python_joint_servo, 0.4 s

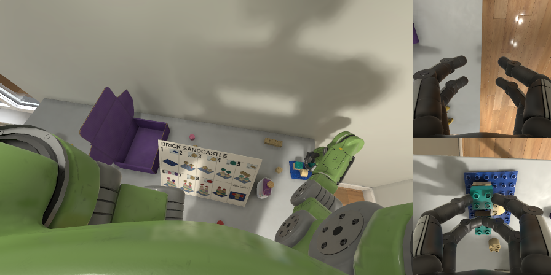R joints 36 4 36 46 147 104 -72, 444 -460 56, -1 0 -100, -100 -6 1, 24, tips 18 -20 146, 18 21 146, -18 4 140, -18 -5 140. L joints 98 -31 59 90 108 162 10, 37 505 221, 0 0 -100, -100 0 0, 46, tips 18 31 147, 18 -31 147, -18 -31 147, -18 31 147. Torso joints 833. Base. Camera 94 11 879, 45 8 -89, 17 -98 0
right.servo_j([0.625, 0.071, 0.631, 0.796, 2.572, 1.818, -1.251])
right.gripper.move(0.024)
right.move_thumb(0.018, -0.020, 0.146)
right.move_index(0.018, 0.021, 0.146)
right.move_middle(-0.018, 0.004, 0.140)
right.move_ring(-0.018, -0.005, 0.140)
left.servo_j([1.713, -0.548, 1.037, 1.563, 1.883, 2.821, 0.168])
left.gripper.move(0.046)
left.move_thumb(0.018, 0.031, 0.147)
left.move_index(0.018, -0.031, 0.147)
left.move_middle(-0.018, -0.031, 0.147)
left.move_ring(-0.018, 0.031, 0.147)
torso.move(0.833)
base.move(0.000, 0.000, 0.000)

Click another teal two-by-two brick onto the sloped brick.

right.servo_j([0.625, 0.093, 0.589, 0.778, 2.597, 1.765, -1.227])
right.gripper.move(0.010)
right.move_thumb(0.018, 0.013, 0.129)
right.move_index(0.018, -0.024, 0.118)
right.move_middle(-0.018, -0.022, 0.123)
right.move_ring(-0.018, 0.021, 0.123)
left.servo_j([1.711, -0.550, 1.037, 1.565, 1.882, 2.822, 0.169])
left.move_thumb(0.018, 0.030, 0.146)
